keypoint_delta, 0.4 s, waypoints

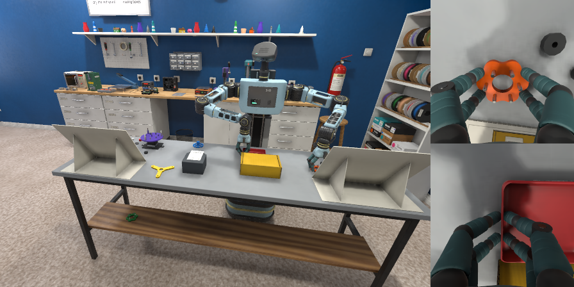R 191 615 1202, -1 100 0, 99 1 -14, 0, tips 19 -8 131, 19 9 131, -19 8 131, -19 -9 130. L 610 623 1038, 0 100 0, 100 0 3, 50, tips 19 33 131, 19 -33 131, -19 -34 131, -19 35 131. Base. Camera 637, 1 42 91, 100 -2 0

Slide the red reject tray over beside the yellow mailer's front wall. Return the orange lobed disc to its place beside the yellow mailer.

R467453506481500502520500496t500487500i500513500m500514500r500487500 L425502555488499498514500500t499499500i500501500m500501500r500498500 B499500500
